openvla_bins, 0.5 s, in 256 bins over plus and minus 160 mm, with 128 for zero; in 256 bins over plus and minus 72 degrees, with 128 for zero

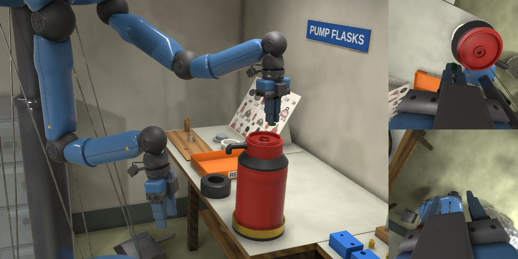R -76 241 1193, 14 95 27, -34 30 -89, 60. L 239 -34 1330, 3 95 30, -87 18 -46, 11. Base. Camera 735, 2 -94 -33

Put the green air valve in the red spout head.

128 128 128 128 128 128 162 104 145 83 131 130 134 0 128 128 128
